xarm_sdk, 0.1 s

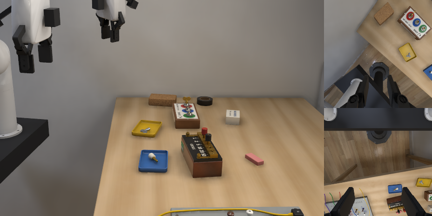R 366 -18 297, 0 0 -100, 0 100 0, 89. L 412 433 291, -3 9 -100, 79 -61 -8, 39. Camera 777 -885 520, -14 93 -34, 99 15 2
right.set_servo_cartesian([366.3, -17.8, 297.5, 179.9, 0.1, 179.9])
right.set_gripper_position(850)
left.set_servo_cartesian([411.9, 432.6, 290.9, -175.2, -3.0, 51.8])
left.set_gripper_position(371)

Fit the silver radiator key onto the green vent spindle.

right.set_servo_cartesian([363.1, -30.9, 297.5, 180.0, 0.0, 180.0])
left.set_servo_cartesian([417.0, 438.5, 286.9, -174.3, -3.6, 28.8])
